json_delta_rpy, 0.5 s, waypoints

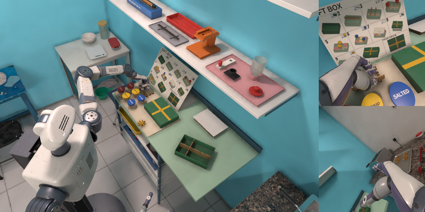R 501 -82 269, 50 86 3, 86 -50 8, 96, tips 15 -12 123, 21 106 124, 4 106 125, -13 107 122, -28 104 102. L 198 782 66, 27 -27 -92, -70 -72 0, 13, tips 15 -33 124, 24 -60 125, 6 -61 125, -10 -40 66, -21 -39 59. Camera 562 -422 1248, -14 66 -74, 98 22 1

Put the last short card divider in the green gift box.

{"right": {"position": {"x": -0.3, "y": -0.1, "z": 0.3}}, "left": {"position": {"x": -0.1, "y": -1.3, "z": -27.6}, "rotation": {"roll": 0.1, "pitch": 0.1, "yaw": 0.0}, "thumb": {"thumb_x": 0.1, "thumb_y": -0.2, "thumb_z": 0.1}, "middle": {"middle_x": 0.0, "middle_y": -0.1, "middle_z": 0.0}, "ring": {"ring_x": 0.0, "ring_y": 0.2, "ring_z": -0.7}, "little": {"little_x": 0.3, "little_y": 0.1, "little_z": 0.0}}}
